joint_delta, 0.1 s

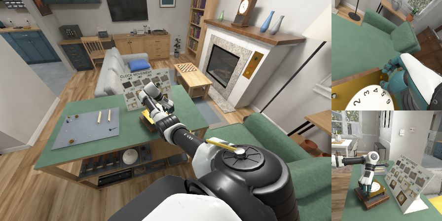R joints 50 7 40 -25 -112 123, 514 -395 99, 0 0 -100, -71 -71 0, 20, tips 15 27 124, 24 62 126, 6 62 127, -10 43 56, -22 42 51. Torso joints 444. Base. Head -35 46. Camera 59 -51 698, 57 -40 -72, -58 -81 0

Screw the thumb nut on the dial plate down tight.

R408494657443549302511t500494500i500508500m500509499r500499502l500499501 B500500500
